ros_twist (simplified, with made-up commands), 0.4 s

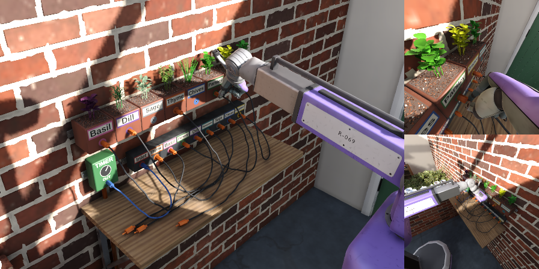R 778 -154 266, 53 17 -83, 6 -98 -16, 0, tips 15 45 122, 16 61 122, 7 36 77, -8 29 65, -17 30 58. Base. Camera -27 817 878, 58 -62 -53, -73 -68 0

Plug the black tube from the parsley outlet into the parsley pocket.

twist: {linear: {x: -0.019, y: -0.001, z: 0.003}, angular: {x: 0.00, y: 0.01, z: 0.00}}
gripper: {position: 0.000}
thumb: {thumb_x: -0.005, thumb_y: -0.049, thumb_z: 0.021}
index: {index_x: -0.006, index_y: 0.034, index_z: 0.012}
middle: {middle_x: -0.001, middle_y: 0.001, middle_z: 0.016}
ring: {ring_x: 0.002, ring_y: 0.000, ring_z: 0.012}
little: {little_x: -0.002, little_y: 0.000, little_z: 0.008}
cmd_vel: {linear: {x: 0.001, y: 0.000}, angular: {z: 0.001}}
